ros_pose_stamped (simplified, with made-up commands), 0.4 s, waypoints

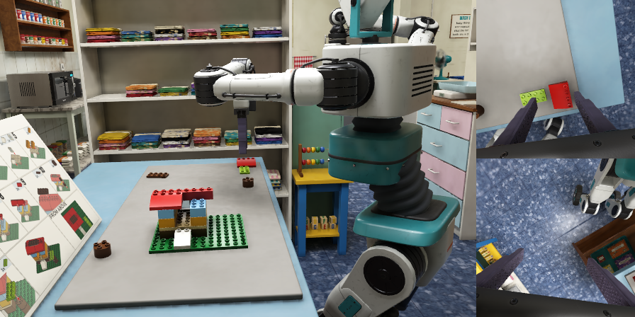R 341 -377 1080, 0 0 -100, 0 100 0, 128. L 472 35 918, -1 1 -100, 58 -81 -1, 76. Base. Camera -353 1082 1222, 61 -75 -25, -78 -62 -3
right_pose: {position: {x: 0.3409, y: -0.3770, z: 1.0803}, orientation: {x: 0.001, y: 1.000, z: -0.001, w: 0.000}}
right_gripper: {position: 0.1280}
left_pose: {position: {x: 0.4722, y: 0.0351, z: 0.9181}, orientation: {x: -0.952, y: -0.307, z: 0.002, w: 0.005}}
left_gripper: {position: 0.0756}
base: {forward: 0.0000, left: 0.0000, turn_left: 0.000}

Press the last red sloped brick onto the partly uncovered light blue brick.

right_pose: {position: {x: 0.3408, y: -0.3772, z: 1.0803}, orientation: {x: 0.001, y: 1.000, z: 0.000, w: 0.000}}
left_pose: {position: {x: 0.4832, y: 0.0097, z: 0.9030}, orientation: {x: -0.939, y: -0.343, z: 0.000, w: 0.000}}
